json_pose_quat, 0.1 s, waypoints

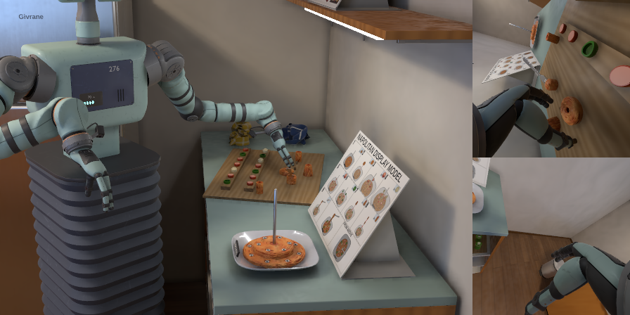R 419 -203 250, 0 0 -100, 100 0 0, 81, tips 13 -10 103, 18 89 104, 3 90 105. L 91 710 57, 25 40 -88, -85 52 0, 66, tips 13 0 105, 18 -79 105, 3 -79 106. Base. Camera 1537 -735 752, -73 61 -32, 64 77 0
{"right": {"position": [0.419, -0.203, 0.250], "rotation": [0.000, -0.707, -0.707, 0.001], "gripper": 0.081, "thumb": [0.013, -0.010, 0.103], "index": [0.018, 0.089, 0.104], "middle": [0.003, 0.090, 0.105]}, "left": {"position": [0.091, 0.710, 0.057], "rotation": [0.213, -0.476, 0.845, 0.119], "gripper": 0.066, "thumb": [0.013, 0.000, 0.105], "index": [0.018, -0.079, 0.105], "middle": [0.003, -0.079, 0.106]}, "base": [0.000, 0.000, 0.000]}

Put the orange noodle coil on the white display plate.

{"right": {"position": [0.420, -0.203, 0.250]}, "left": {"position": [0.091, 0.703, 0.047], "rotation": [0.208, -0.481, 0.844, 0.117], "gripper": 0.065, "index": [0.018, -0.078, 0.105], "middle": [0.004, -0.079, 0.106]}}
